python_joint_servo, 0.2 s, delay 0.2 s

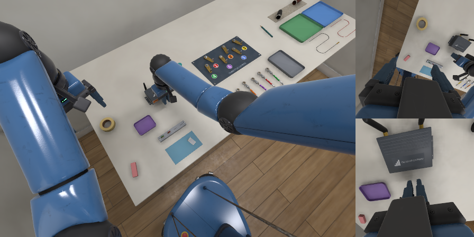R joints 9 26 53 0 -79 3, 572 -294 850, 0 1 -100, -22 -98 -1, 12. L joints -24 40 75 0 -114 24, 595 -18 1100, 0 0 -100, 0 -100 0, 94. Torso joints 818. Base. Camera 273 -39 1491, 28 -31 -91, -77 -64 -1
right.servo_j([0.161, 0.454, 0.921, 0.006, -1.373, 0.061])
right.gripper.move(0.012)
left.servo_j([-0.426, 0.693, 1.303, 0.000, -1.997, 0.426])
left.gripper.move(0.094)
torso.move(0.818)
base.move(0.000, 0.000, 0.000)

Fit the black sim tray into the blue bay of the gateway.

right.servo_j([0.157, 0.359, 1.151, 0.006, -1.511, 0.065])
right.gripper.move(0.040)
left.servo_j([-0.425, 0.695, 1.298, 0.000, -1.994, 0.426])
